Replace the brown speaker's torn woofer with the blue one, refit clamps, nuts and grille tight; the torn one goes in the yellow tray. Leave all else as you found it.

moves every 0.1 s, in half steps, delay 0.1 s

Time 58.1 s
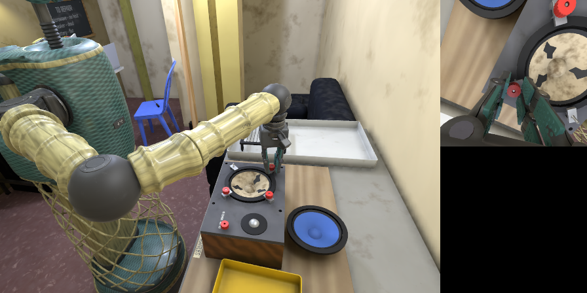C534 R533629411500600500400500500016e446571328

hold
hold
R500500502500480500500e500504500
R500500502500442500500e500504500
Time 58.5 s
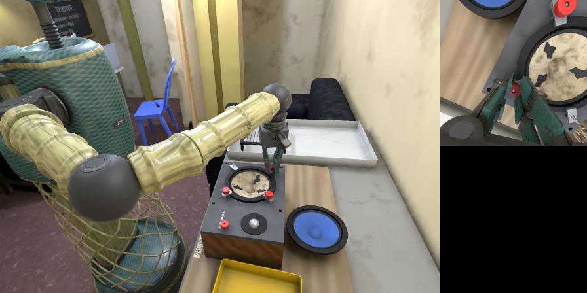C534 R533629411500600500400500498015e446571328

R500500502500412500500e498506498
R500500500500400500500e498504498
R500500500502400500500e498502498
R500500500502398500500e498504498
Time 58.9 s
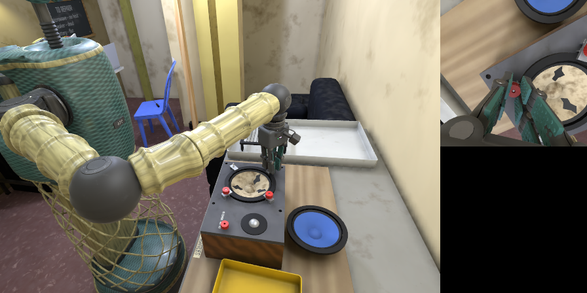C534 R533629411500600500421500438015e446572328

R500500502502398500500e498504498
R500500502500400500500e500502500
R500500502500400500500e500502500
R500500500502400500500e498504498
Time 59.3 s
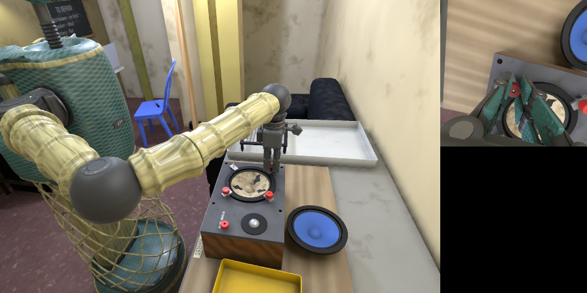C534 R533629411500600500494500400015e446572328

R500500500502398500500e498502498
R500500500502400500500e498504498
R500500502502398500500e498506498
R500500502502398500500e498506498
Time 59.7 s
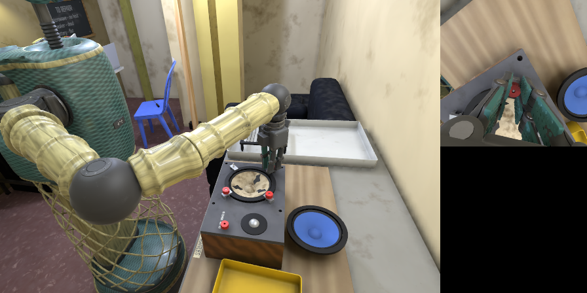C534 R533629411500600500556500417015e446572328

R500500502502398502500e500504500
R500500502502398502500e500504500
R500500502502398500500e498504498
R500500502502400500500e498504498
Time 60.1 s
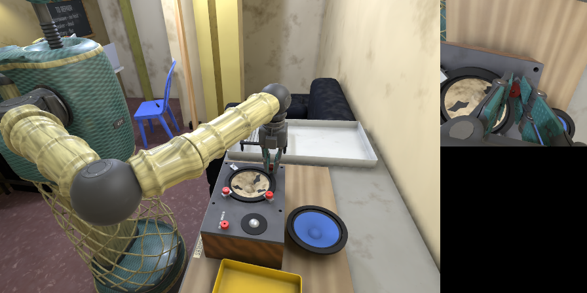C534 R533629411500600500598500479015e446573328

R500500500500400500500e498504498
R500500502502398500500e498504498
R500500502502398502500e502502502
R500500502500398502500e502502502
